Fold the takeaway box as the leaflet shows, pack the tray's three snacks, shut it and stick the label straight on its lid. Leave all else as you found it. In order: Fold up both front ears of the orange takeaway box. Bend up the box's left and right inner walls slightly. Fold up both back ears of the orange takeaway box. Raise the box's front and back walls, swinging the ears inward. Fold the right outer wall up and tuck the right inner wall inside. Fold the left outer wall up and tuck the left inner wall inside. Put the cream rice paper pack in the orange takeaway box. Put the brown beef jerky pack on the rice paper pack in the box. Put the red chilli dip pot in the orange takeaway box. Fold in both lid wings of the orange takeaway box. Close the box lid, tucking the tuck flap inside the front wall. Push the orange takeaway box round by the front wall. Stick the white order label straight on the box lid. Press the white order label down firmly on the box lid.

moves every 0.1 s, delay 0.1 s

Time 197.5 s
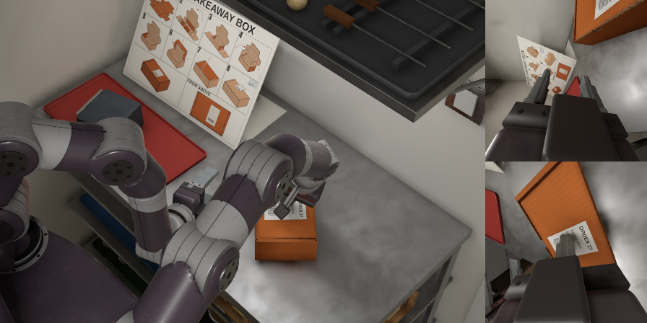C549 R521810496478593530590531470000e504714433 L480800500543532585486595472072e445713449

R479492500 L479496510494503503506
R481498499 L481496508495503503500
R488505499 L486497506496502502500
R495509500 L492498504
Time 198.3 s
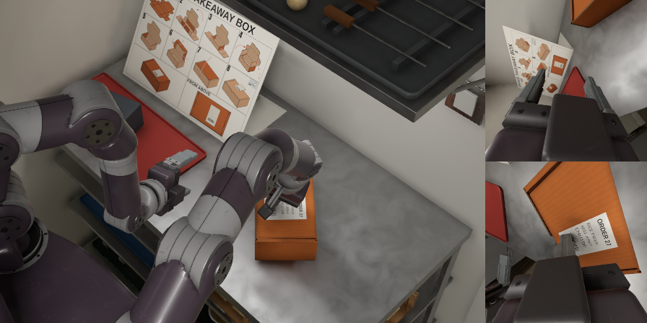C549 R513811496478593531590531470000e501712434 L470798505546542578480591463078e437706457

hold
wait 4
L501499499
hold
hold
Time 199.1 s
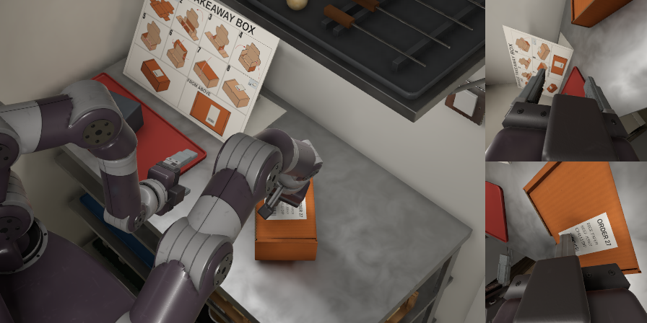C549 R513811496478593530590531470000e501712434 L470798506545542579480591463078e437706457

hold
R502484495500500500510
R506467489500500500516
R513465477
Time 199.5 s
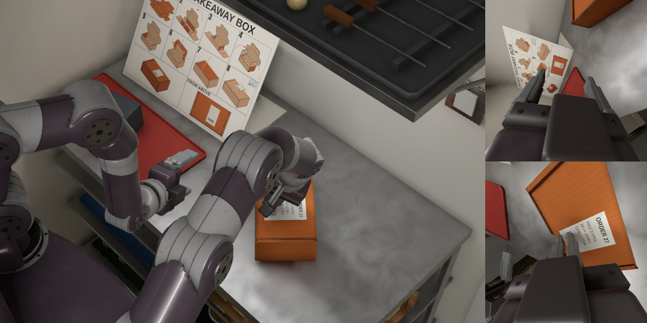C549 R515805494478593530590531470016e500706431 L471798506545542578480591463078e437706457

R519474465500500500514
R523480459 L500499498
R523482458500500500513
R523483458
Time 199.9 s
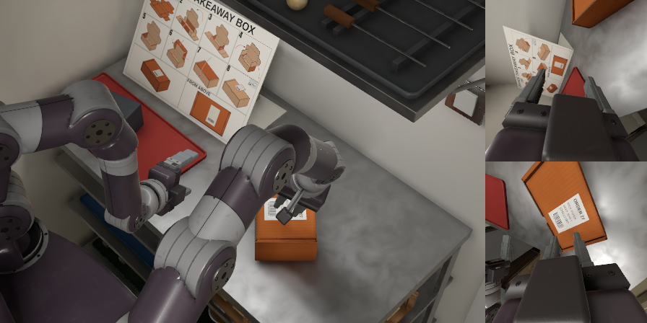C549 R524795478479593531590531470043e505695421 L471798505546542579480591463078e437706457

R523483459499499500514
R523483459
R523483458500500500514
R523484458
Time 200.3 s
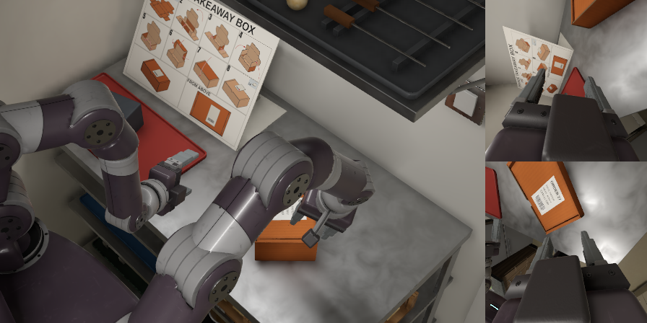C549 R535788460479593531590531470071e509687409 L471798506546542579480591463078e437706457

R523484459499500500507
R519486466
R513490474
R508493484
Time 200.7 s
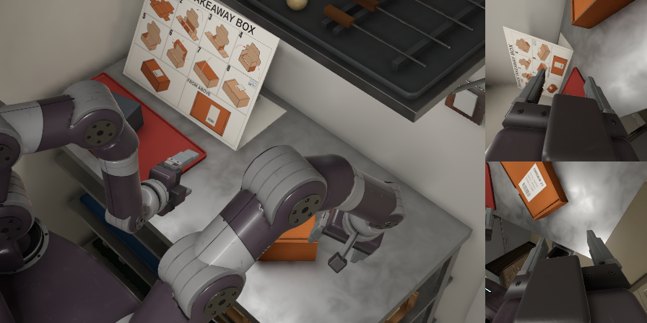C549 R543783445479593531590531470078e512684400 L471798505545542579480591463078e437706457

R504496492
R501498496
R500498498
hold
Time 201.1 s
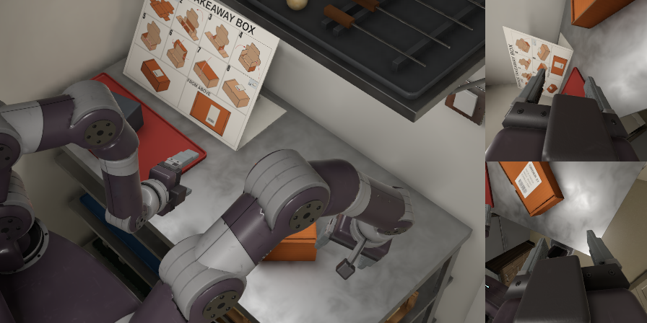C549 R544782443479593530590531470078e512683398 L471798505545542579480591463078e437706457

hold
hold
hold
hold
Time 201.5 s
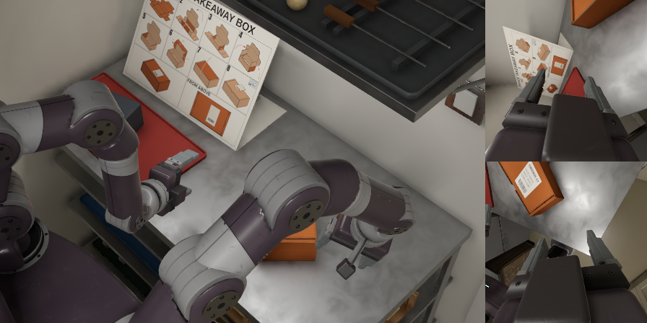C549 R544782443479593530590530470078e512683398 L471798505545542579480591463078e437706457

hold
hold
hold
hold
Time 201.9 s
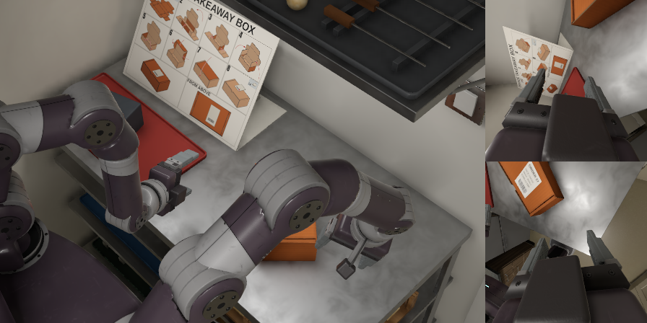C549 R544782443479593530590530470078e512683398 L471798505545542579480591463078e437706457

done
